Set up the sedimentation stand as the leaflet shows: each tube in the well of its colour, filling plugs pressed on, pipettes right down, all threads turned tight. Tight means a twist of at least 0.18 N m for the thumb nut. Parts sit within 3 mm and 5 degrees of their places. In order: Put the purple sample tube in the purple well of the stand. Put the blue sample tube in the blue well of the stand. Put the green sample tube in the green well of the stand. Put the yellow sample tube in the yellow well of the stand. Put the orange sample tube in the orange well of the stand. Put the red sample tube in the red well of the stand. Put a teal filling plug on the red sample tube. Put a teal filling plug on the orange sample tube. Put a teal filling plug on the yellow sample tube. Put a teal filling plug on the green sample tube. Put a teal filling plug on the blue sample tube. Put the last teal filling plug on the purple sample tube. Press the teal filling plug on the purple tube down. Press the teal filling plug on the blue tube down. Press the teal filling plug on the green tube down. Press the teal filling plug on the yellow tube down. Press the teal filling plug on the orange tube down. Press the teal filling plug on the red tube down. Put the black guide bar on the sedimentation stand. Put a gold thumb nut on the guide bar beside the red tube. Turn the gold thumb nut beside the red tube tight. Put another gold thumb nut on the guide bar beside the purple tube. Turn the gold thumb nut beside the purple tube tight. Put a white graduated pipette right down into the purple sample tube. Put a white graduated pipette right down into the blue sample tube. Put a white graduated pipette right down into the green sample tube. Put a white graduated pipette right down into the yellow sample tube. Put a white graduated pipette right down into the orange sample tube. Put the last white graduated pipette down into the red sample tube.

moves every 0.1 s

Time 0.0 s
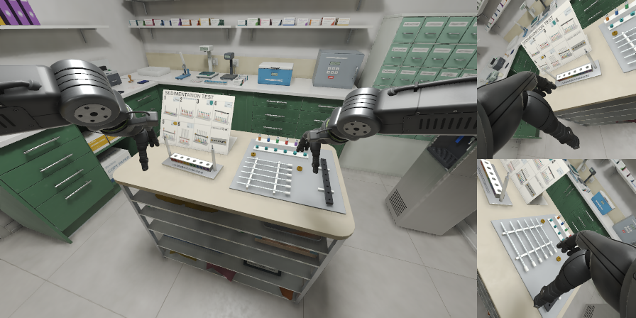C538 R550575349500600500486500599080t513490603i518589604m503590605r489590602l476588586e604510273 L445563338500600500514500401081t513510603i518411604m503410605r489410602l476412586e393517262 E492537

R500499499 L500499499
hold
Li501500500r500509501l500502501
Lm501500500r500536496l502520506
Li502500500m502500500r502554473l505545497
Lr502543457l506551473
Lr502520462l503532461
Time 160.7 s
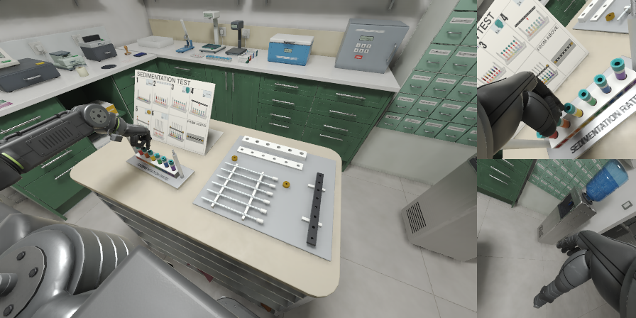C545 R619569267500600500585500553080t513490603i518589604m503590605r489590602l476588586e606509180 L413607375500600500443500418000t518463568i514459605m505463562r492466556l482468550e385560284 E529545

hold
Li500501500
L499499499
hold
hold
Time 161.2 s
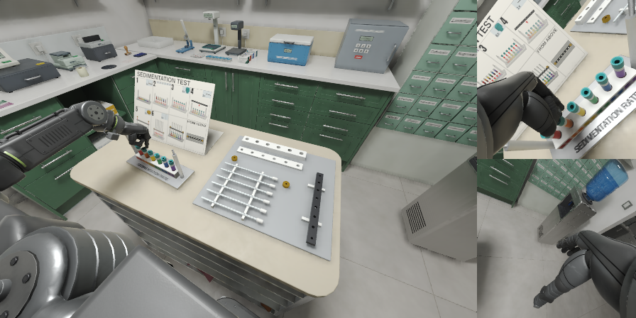C545 R619570267500600500585500553080t513490603i518589604m503590605r489590602l476588586e606510180 L412607375500600500440500420000t518463568i514459605m505463562r492466556l482468550e385561285 E529545

L494499502500505500500
L489499505500511500500
L485498507501515500500
L485499507501515500500
L489504505501511500500
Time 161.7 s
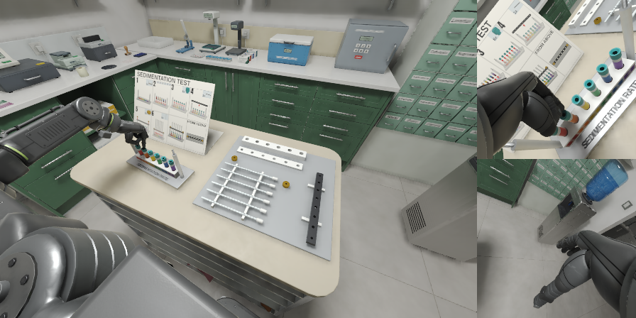C545 R619570267500600500585500553080t513490603i518589604m503590605r489590602l476588586e606510180 L408607377500600500430500428000t518463568i514460605m505463562r492466556l482468550e387560289 E529545

L494510502
L497518500
L499522499
L500518499
L500511499
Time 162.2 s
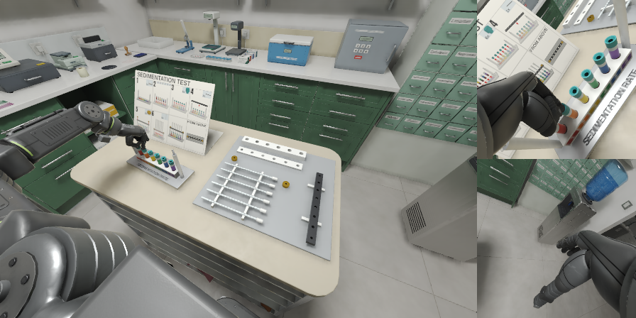C545 R619570267500600500585500553080t513490603i518589604m503590605r489590602l476588586e606510180 L407612379501600501426501432000t518463568i515465603m505463562r492466556l482468550e387559292 E529545

L498497499i499496502
L497484500499501500500
L493482503499505500500i499495502
L490484505500510500500i499496501
L487490506500514500500i499496501
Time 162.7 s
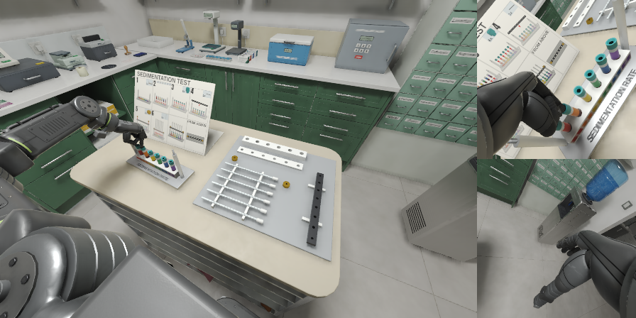C545 R619569267501600500585500553080t513490603i518589604m503590605r489590602l476588586e607510180 L406608379500600500423500436000t518463568i515461604m505463562r492466556l482468550e388558292 E529545

L485494507500516500500i500498501
L484497508500517500500
L485499508500516500500i500499500
L489503506501511501500
L494509503501506501500
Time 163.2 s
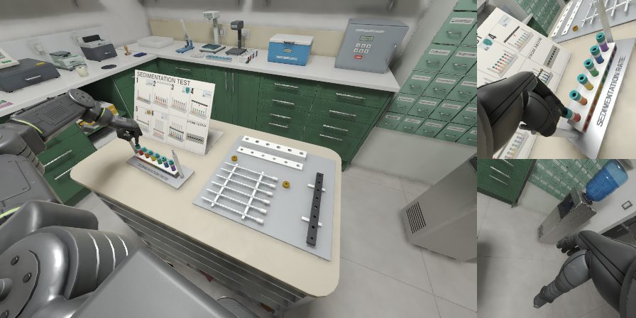C545 R619570267500600500585500553080t513490603i518589604m503590605r489590602l476588586e606510180 L400607382501600499412500453000t518463568i515460604m505463562r492466556l482468550e394554303 E529545

L498517500i500502500
L499522499
L500518499
L500510499
L498497499
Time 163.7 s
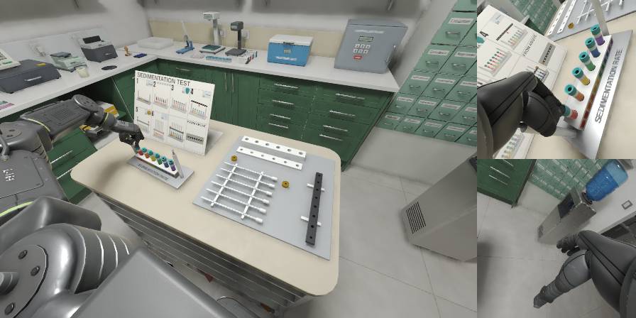C545 R619570267500600500585500553080t513490603i518589604m503590605r489590602l476588586e606510181 L399612384500600500411500455000t518463568i516467602m505463562r492466556l482468550e395554307 E529545

L498482500
L498474500i499494503
L499472498i499493502
L500479497i500498501
hold
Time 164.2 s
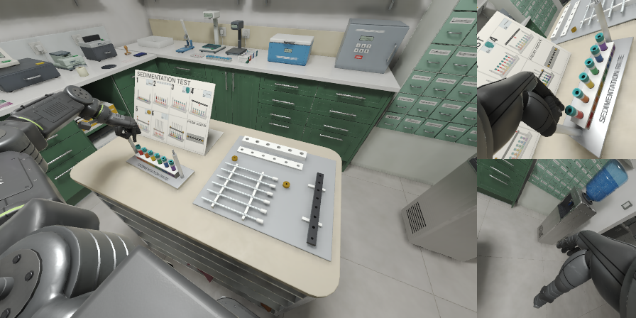C545 R619569267500600500585500553080t513490603i518589604m503590605r489590602l476588586e606510180 L399605383500600500411500455000t518463568i515460605m505463562r492466556l482468550e395554304 E529545

hold
hold
hold
hold
hold
hold
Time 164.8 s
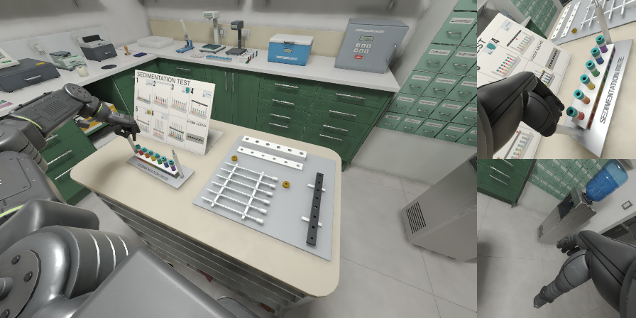C545 R619570267500600500585500553080t513490603i518589604m503590605r489590602l476588586e606510180 L399604383500600500411500455000t518463568i515459605m505463562r492466556l482468550e395554304 E529545

L501499498
hold
L501498498
hold
hold
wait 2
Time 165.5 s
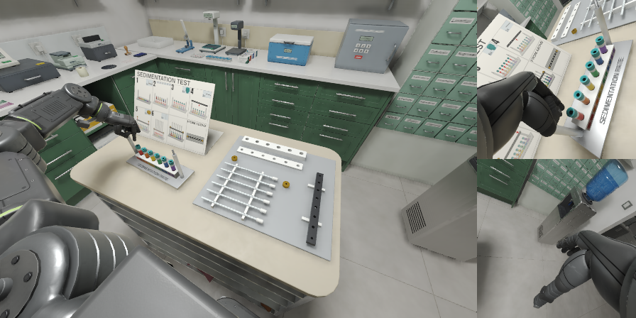C545 R619570267500600500585500553080t513490603i518589604m503590605r489590602l476588586e606510180 L399604383500600500411500455000t518463568i515459605m505463562r492466556l482468550e394554303 E529545

Lt500500502i499498501m500500501
Lt499502515i499486503m500499510
Lt497516532i501469503m499488529
Lt496536534i503462501m499469539
Lt496544520i504469498m501452530
Lt498532505i505478496m501464515l501499500
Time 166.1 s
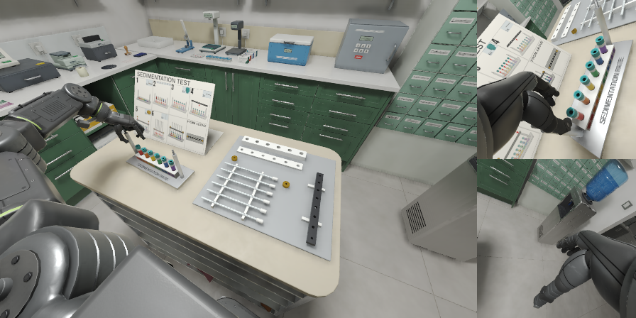C545 R619570267500600500585500553080t513490603i518589604m503590605r489590602l476588586e606510180 L399604383500600500411500455052t514494606i516423607m504435603r492466556l482468550e394554303 E529545

Lt499516498m501477502
Lt500506498m500490499
hold
hold
L502496498501501498500t500491501i500506501m500506500
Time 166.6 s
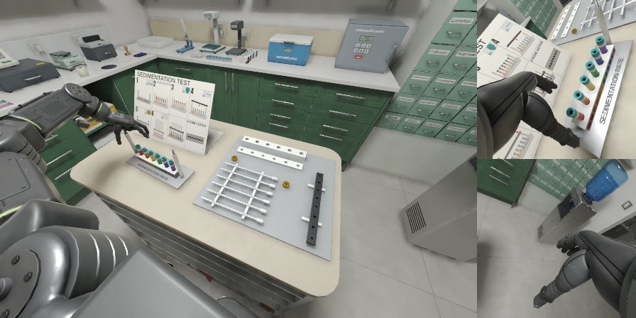C545 R619570267500600500585500553080t513490603i518589604m503590605r489590602l476588586e606510180 L399604383500600500411500455081t513510603i520411604m505411605r492466556l482467550e394554303 E529545

L504492497502501496500t500485501i500512501m500512500
L513488495503502495500t500484501i500513500m500512500
L523487492503503494500t500487500i500511500m500512500
L534490489502504495500t499493500i500511500m500512500
L540493487502505495500t499493500i500505500m500511500
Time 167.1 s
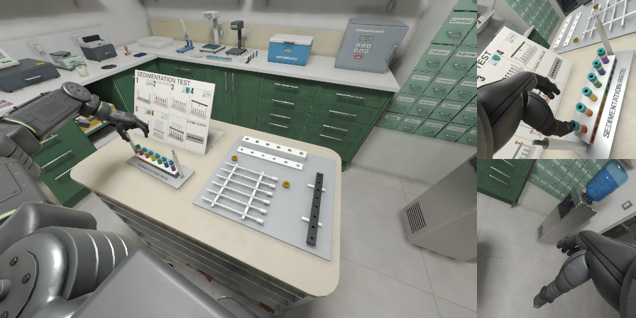C545 R619570267500600500585500553080t513490603i518589604m503590605r489590602l476588586e606510180 L405600381506600503410507458049t513491604i520429606m505429605r492466556l482467550e392555300 E529545

L538496488501505497500t500495500i500504500m500505500
L532497490501504498500t500498500i500501500m501500500
L521498492t501494500i500504500m500502500r500500499l500500499
Lt500501500i500501500m500501500r500500499l500501500
L505499497500501499500t500496500i500503500m500503500l500501500
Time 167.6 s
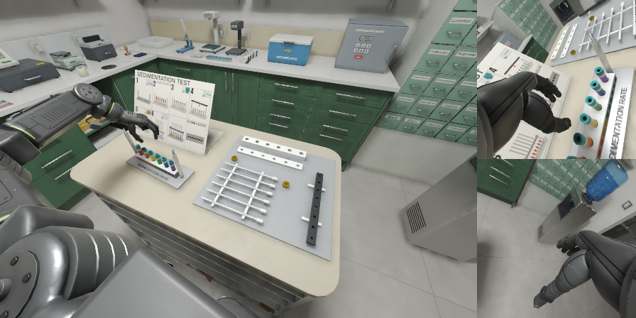C545 R619570267500600500585500553080t513490603i518589604m503590605r489590602l476588586e606510180 L417599378508600504408509462037t513485604i520434605m505435605r492466555l482467549e390556296 E529545

Lt500501500i500501500m500501500r500500501l500500501
hold
Lm500499500
Lt500501500 B500500499
B497503493
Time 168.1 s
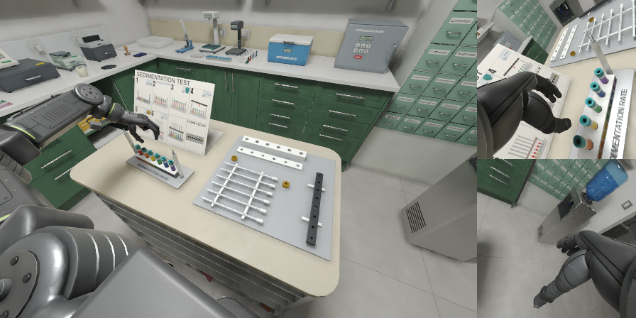C545 R619570267500600500585500553080t513490603i518589604m503590605r489590602l476588586e606510180 L417599378509600504408510463038t513486604i520435606m505435605r492466556l482467550e390556296 E529545

B492507482
B486512468
B481517455
B476522445
B473526437
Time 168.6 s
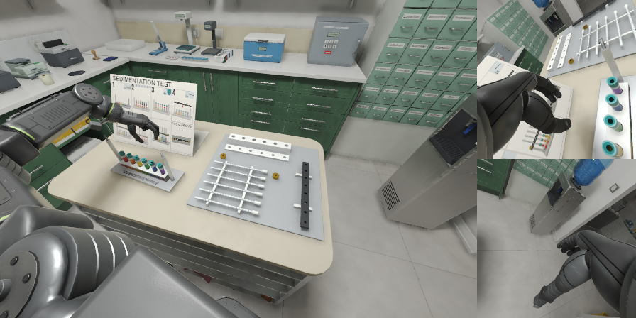C545 R619570267500600500585500553080t513490603i518589604m503590605r489590602l476588586e608510183 L417599378509600504408510463038t513486604i520435606m505435605r492466556l482467550e389556294 E529545

B470528430
B469529426
B469530425
B469530426
B470528429
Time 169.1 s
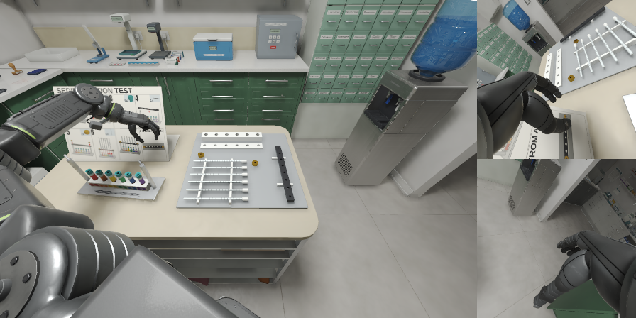C545 R619570267500600500585500553080t513490603i518589604m503590605r489590602l476588586e609510184 L417599378509600504408510463038t513486604i520435606m505435605r492466556l482467550e390556295 E529545

B473525436
B477522445
B481518455
B486513466
B491507480
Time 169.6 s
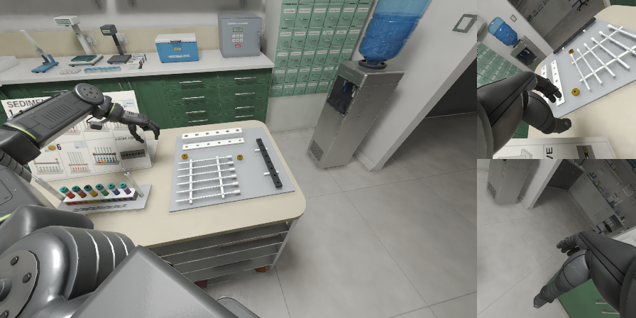C545 R620569267501600500585499553080t513490603i518589604m503590605r489590602l476588586e608510181 L418599378509599504408510463038t513486604i520435606m505435605r492466556l482467550e391556296 E529545

hold
hold
hold
hold
hold
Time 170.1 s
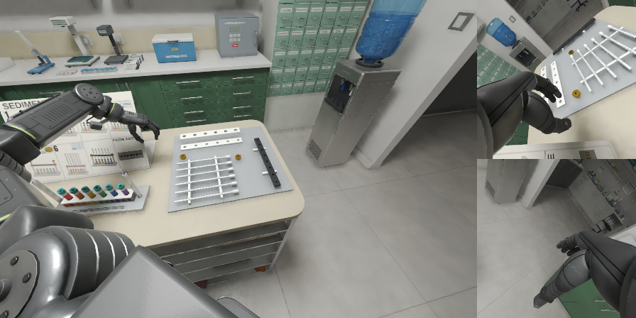C545 R619570267500600500585500553080t513490603i518589604m503590605r489590602l476588586e606510180 L417599378509600504408510463038t513486604i520435606m505435605r492466556l482467550e390556296 E529545

hold
hold
hold
hold
E512498
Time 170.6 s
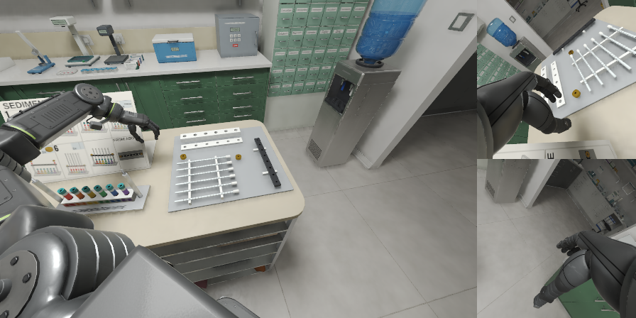C545 R619570267500600500585500553080t513490603i518589604m503590605r489590602l476588586e606510180 L417599378509600504408510463038t513486604i520435606m505435605r492466556l482467550e390556297 E529545

E538494
E567489
E585487
E582487
E557491
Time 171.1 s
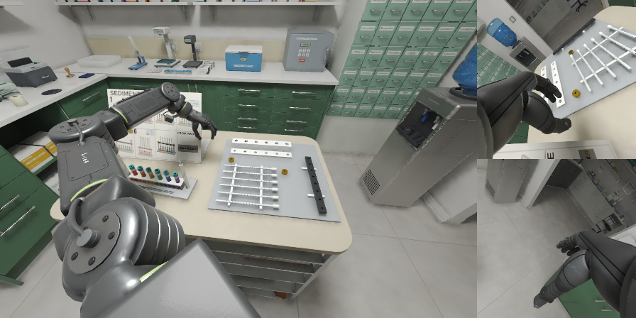C542 R625571223500600500598500520080t513490603i518589604m503590605r489590602l476588586e582511145 L474600397510600500401510497038t513486604i520435606m505435605r492466556l482467550e420557330 E550541

hold
hold
hold
hold
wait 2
L508500495
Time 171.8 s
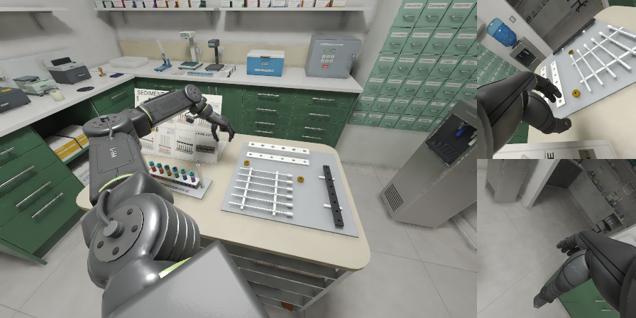C541 R624571214500600500599500513080t513490603i518589604m503590605r489590602l476588586e577511140 L485601398510600500401510504038t513486604i520435606m505435605r492466556l482467550e427557335 E554541

L518501490500501500500
L531502485500502501500
L542503480500502501500
L553504475500503501500
L561506471500503501500
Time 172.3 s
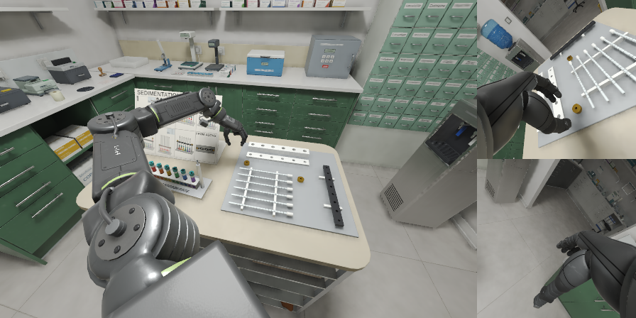C541 R624571214500600500599500513080t513490603i518589604m503590605r489590602l476588586e577511140 L500602392508600499401508506038t513486604i520435606m505435605r492466556l482467550e429557337 E554541

L566506469500503501500
L568506468501504502500
L569506467
L569507467501504501500
L569507467500504501500e543489518
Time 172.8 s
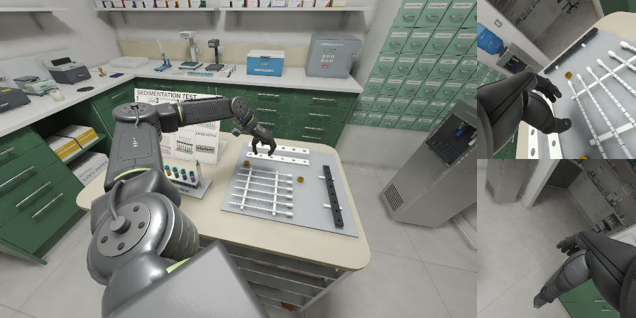C541 R624571214500600500599500513080t513490603i518589604m503590605r489590602l476588586e576511140 L527605380505600500401505511038t513486604i520435606m505435605r492466556l482467550e440554343 E554541

L570507467500504501500e549487518
L570506467500503501500
L569506468501503501500
L569506468501503501500
L569507468501504501500
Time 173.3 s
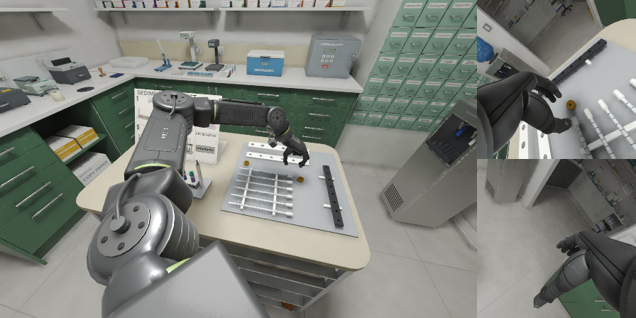C541 R624571214501600500599499513080t513490603i518589604m503590605r489590602l476588586e576511140 L554608367503600500401503516038t513486604i520435606m505435605r492466556l482467550e460549349 E554541

L569507467500504501500e566492503
L569508468500503501500
L566509469501503501500
L560512472501503501500
L548518477
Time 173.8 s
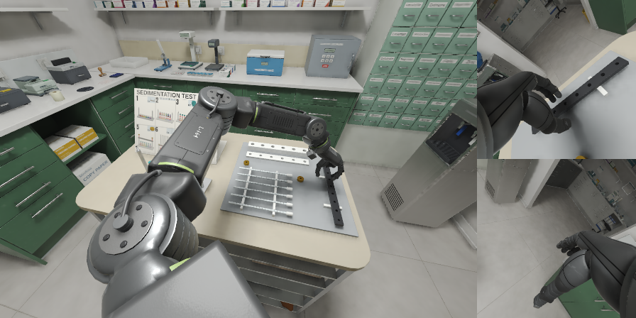C541 R624571214500600500599500513080t513490603i518589604m503590605r489590602l476588586e576511140 L580612356500600499402500521038t513486604i520435606m505435605r492466556l482467550e486548349 E554541

L535523483
L520523490501501500500
L509519496
L503512498
L500506499
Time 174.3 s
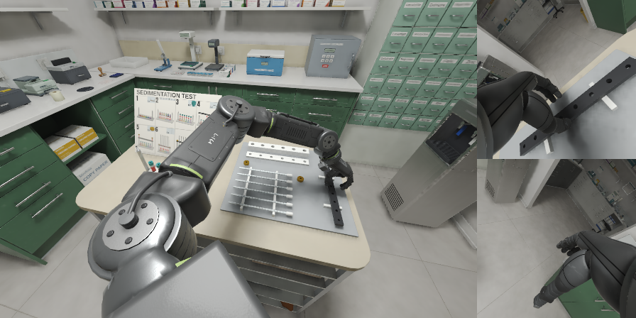C541 R624571214500600500599500513080t513490603i518589604m503590605r489590602l476588586e576511140 L587620352500600500403500522038t513486604i520435606m505435605r492466556l482467550e496552347 E554541

hold
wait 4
L498499501
hold
L498500501
hold
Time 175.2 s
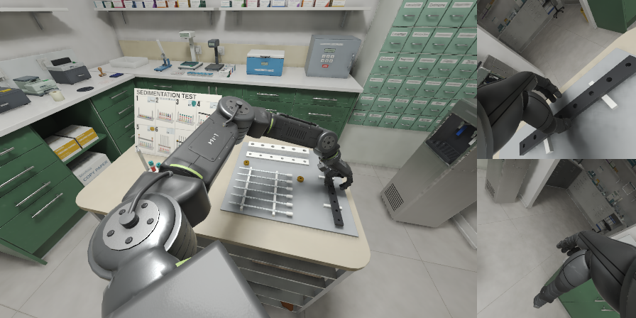C541 R624571214500600500599500513080t513490603i518589604m503590605r489590602l476588586e576511140 L587620353500600500402500522038t513486604i520435606m505435605r492466556l482467550e496553347 E554541

hold
hold
L499503499
L499508499
L500513499
L500517500e507509498
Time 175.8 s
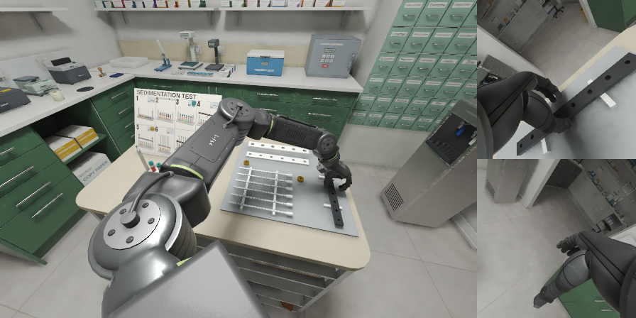C541 R624571214500600500599500513080t513490603i518589604m503590605r489590602l476588586e576511140 L587622353500600500403500522038t513486604i520435606m505435605r492466556l482467550e496554347 E554541

L499515500e504506498
L499512500
hold
hold
hold
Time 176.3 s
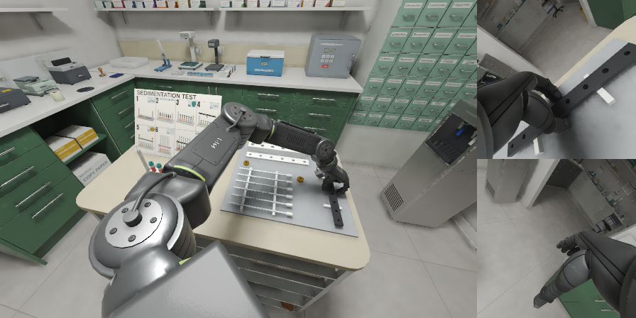C541 R624571214500600500599500513080t513490603i518589604m503590605r489590602l476588586e576511140 L588627353500600500403500522038t513486604i520435606m505435605r492466556l482467550e498556346 E554541

hold
Lt501493500i498502500m498503501
hold
Lt501493500i499502500
Lt500495500i500503500m500504500
Lm500504499
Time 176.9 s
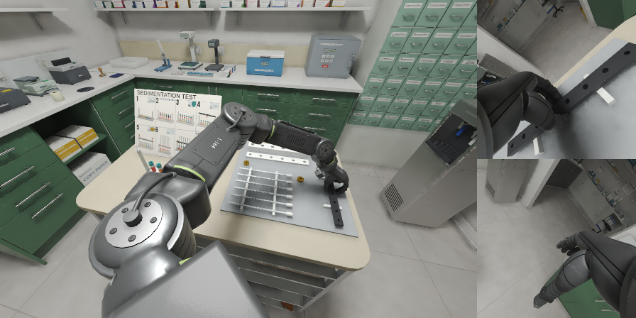C541 R624571214500600500599500513080t513490603i518589604m503590605r489590602l476588586e576511140 L588627353500600500403500522026t514478605i518439606m503439606r492466556l482467550e498556346 E554541

Li500503500m500504499
Li500503500m500504499
Lt500499500
Li500503500m500503500
Lt500497500i500503500
Lt500496499i499503500
Li499504500m500503500
hold
Li499505499m500504499
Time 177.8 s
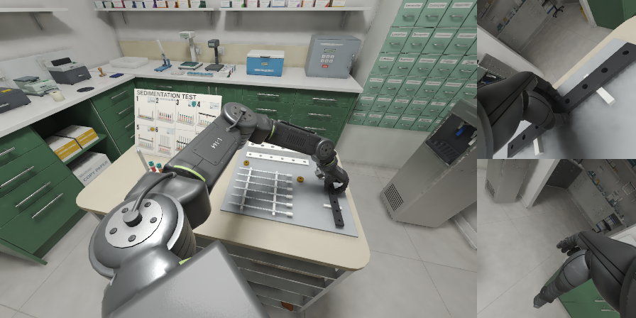C541 R624571214500600500599500513080t513490603i518589604m503590605r489590602l476588586e576511140 L588627353500600500403500522021t513477605i517444606m503444606r492466556l482467550e498556346 E554541

Lt499495499i500505499m500505498
L498492500
L498484500
L496471500500499499500
L492462500500497499500
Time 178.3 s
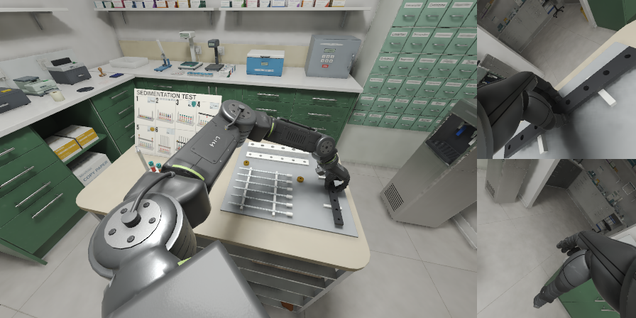C541 R624571214500600500599500513080t513490603i518589604m503590605r489590602l476588586e576511140 L587624353500600500402500522021t513478605i518445606m503445605r492466556l482467550e496554347 E554541

L477457502500493499500
L461457503499489499500e456466507
L445464505499485498500e439471507
L435472506499481498500e429484505
L430478506499480497500e420499501
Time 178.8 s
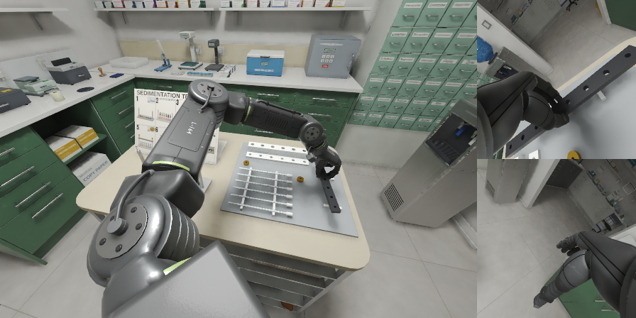C541 R624571214500600500599500513080t513490603i518589604m503590605r489590602l476588586e576511140 L573608355502600501400502507021t513478605i518445606m503445605r492466556l482467550e478543350 E554541

L428481506499479497500e417508495
L428482506500479497500
L428482506500478498500
L428481506500478498500
L428481506500479498500
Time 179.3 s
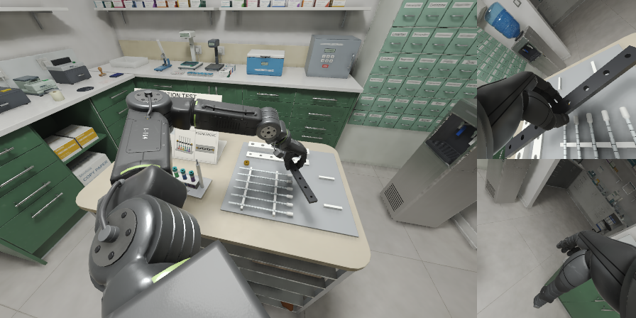C541 R624571214500600500599500513080t513490603i518589604m503590605r489590602l476588586e576511140 L545600358507600502403507477020t513478605i518445606m503445605r492466556l482467550e445549345 E554541

L428482506500479498500
L428482507501479498500
L428482507501478498500
L427483507501478498500
L427483506501478499500
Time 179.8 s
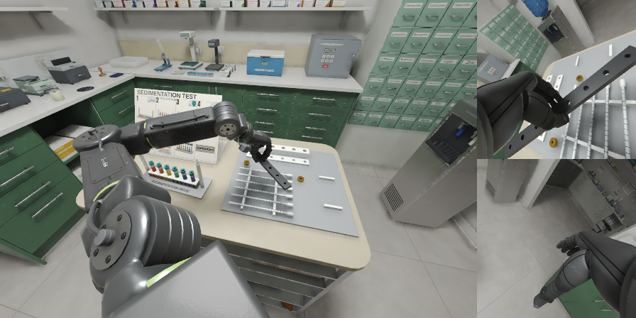C541 R624571214500600500599500513080t513490603i518589604m503590605r489590602l476588586e576511140 L517593361510599505414512451021t513478605i518445606m503445605r492466556l482467550e420564329 E554541

L427483506501478499500
L427484506501478499500e467522447
L426485507501478499500e467509445
L426488507501478500500e469498445
L425490507501479501500e473493446
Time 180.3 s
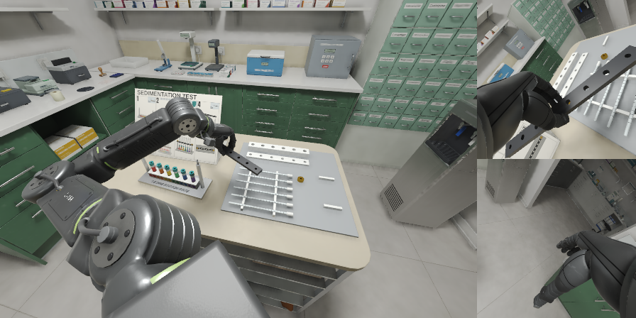C541 R624571214500600500599500513080t513490603i518589604m503590605r489590602l476588586e577511140 L488588364511599510433515427021t513478605i518445606m503445605r492466556l482467550e406572308 E554541

L425492507500479502500e478493449
L425495507499480502500e480487449
L425497507498482502500e485487454
L426498508497483503500e488490460
L428499508496485503500e492493468
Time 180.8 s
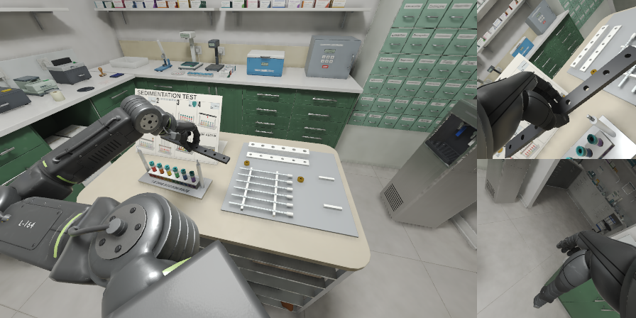C541 R624571214500600500599500513080t513490603i518589604m503590605r489590602l476588586e577511140 L459586367507599511454513412021t513478605i518445606m503445605r492466556l482467550e399569289 E554541

L432500507496486503500e496496477
L441503506495488503500e497494484
L453507505493490503500e497486491
L469509504493494504500e497480497
L483509502494497503500e498481501
